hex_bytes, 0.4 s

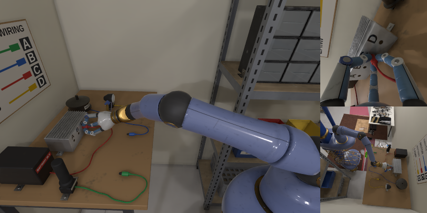R -335 511 592, -92 38 2, 38 92 -2, 10, tips 0 -13 143, 10 8 145, -11 7 145. Base. Camera 552, 1 55 83, 100 -2 0

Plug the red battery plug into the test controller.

81284176E800800800F4E8007C48258458268507BB82E8508067FE803
